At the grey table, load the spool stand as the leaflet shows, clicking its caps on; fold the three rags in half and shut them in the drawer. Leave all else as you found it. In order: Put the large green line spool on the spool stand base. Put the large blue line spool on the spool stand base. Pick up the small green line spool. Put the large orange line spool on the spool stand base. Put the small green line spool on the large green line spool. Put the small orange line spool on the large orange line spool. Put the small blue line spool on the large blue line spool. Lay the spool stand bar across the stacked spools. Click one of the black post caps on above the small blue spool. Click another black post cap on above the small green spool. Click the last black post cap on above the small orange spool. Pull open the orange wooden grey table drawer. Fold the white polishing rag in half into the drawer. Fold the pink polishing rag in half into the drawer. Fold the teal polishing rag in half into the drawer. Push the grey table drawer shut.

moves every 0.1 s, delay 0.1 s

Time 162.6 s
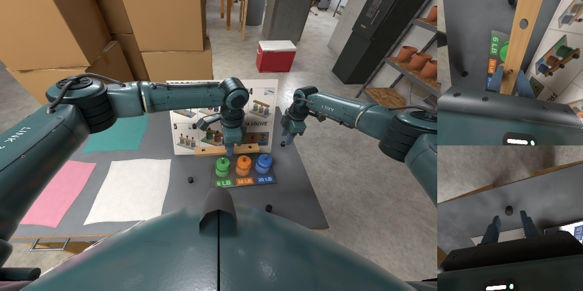C550 R574637371500600500501500400043e594557302 L512613338500600500490500599029e442547312 E500550

R499502500 L526507500
R500503500 L525507499e525503497
R499503500 L522506499e523501497
L514503500e516500498
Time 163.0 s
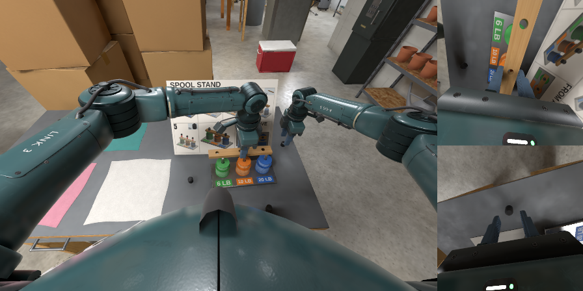C550 R573638371500600500501500400043e593558303 L523616338500600500490500599029e454549311 E500550

hold
hold
hold
L500500500
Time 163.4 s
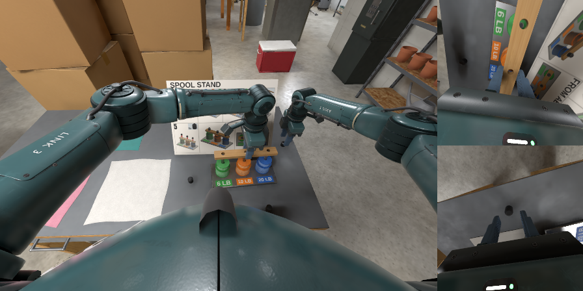C550 R573638371500600500501500400043e593558303 L527617338500600500490500599029e458549311 E500550

hold
L500502500
L501504501500499500500
L501506500
L500506500
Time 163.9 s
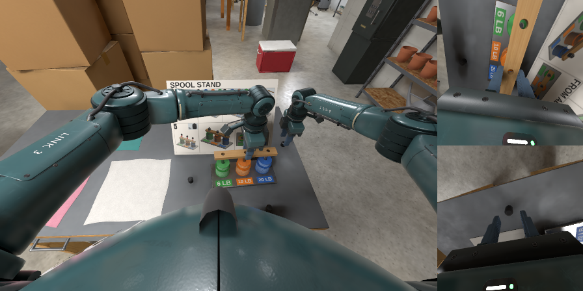C550 R573638371500600500501500400043e593558303 L527618338500600500489500599029e458550310 E500550

L500506500
L500506500
L500506500
L500505500
